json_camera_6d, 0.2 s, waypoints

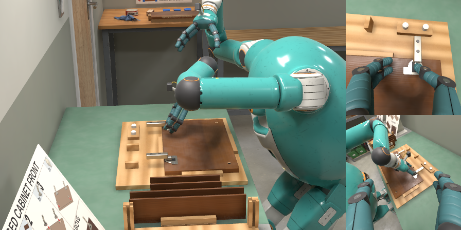R 88 -245 2018, -27 84 -48, -88 -1 47, 126, tips 0 -75 146, 12 74 147, -12 74 147. L -11 31 1955, -52 80 31, -4 -38 92, 44, tips 0 31 144, 12 -31 146, -12 -31 147. Base. Camera 1585, -3 -93 -36
{"right": {"position": [0.088, -0.245, 2.018], "rotation": [-0.384, -0.546, -0.745, -0.884, -0.014, 0.467], "gripper": 0.126, "thumb": [0.000, -0.075, 0.146], "index": [0.012, 0.074, 0.147], "middle": [-0.012, 0.074, 0.147]}, "left": {"position": [-0.011, 0.031, 1.955], "rotation": [-0.854, -0.466, -0.233, -0.043, -0.383, 0.923], "gripper": 0.044, "thumb": [0.000, 0.031, 0.144], "index": [0.012, -0.031, 0.146], "middle": [-0.012, -0.031, 0.147]}, "base": [0.000, 0.000, 0.000]}

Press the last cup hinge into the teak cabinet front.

{"right": {"position": [0.087, -0.245, 2.018], "rotation": [-0.385, -0.546, -0.744, -0.884, -0.014, 0.467], "gripper": 0.126, "thumb": [0.000, -0.075, 0.146], "index": [0.012, 0.074, 0.147], "middle": [-0.012, 0.074, 0.147]}, "left": {"position": [-0.011, 0.023, 1.958], "rotation": [-0.863, -0.459, -0.210, -0.041, -0.351, 0.936], "gripper": 0.036, "thumb": [0.000, 0.028, 0.146], "index": [0.012, -0.026, 0.146], "middle": [-0.012, -0.026, 0.147]}, "base": [0.000, 0.000, 0.000]}
